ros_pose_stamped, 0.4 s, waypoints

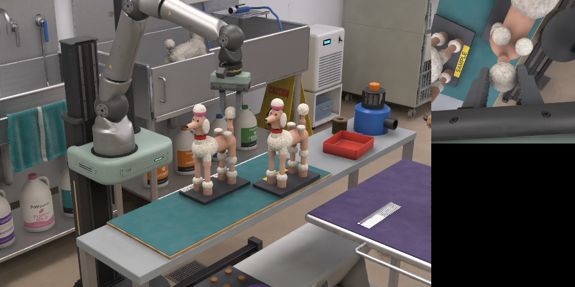R 526 80 245, 0 0 -100, -87 -50 0, 33. Base. Camera 1759 -1241 867, -65 66 -37, 72 70 -1
pose: {position: {x: 0.5257, y: 0.0797, z: 0.2452}, orientation: {x: 0.866, y: -0.500, z: -0.001, w: 0.001}}
gripper: {position: 0.0334}
base: {forward: 0.0000, left: 0.0000, turn_left: 0.000}

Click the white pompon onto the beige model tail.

pose: {position: {x: 0.5264, y: 0.0797, z: 0.2296}, orientation: {x: 0.866, y: -0.500, z: -0.002, w: 0.000}}
gripper: {position: 0.0219}
base: {forward: 0.0000, left: 0.0004, turn_left: 0.000}
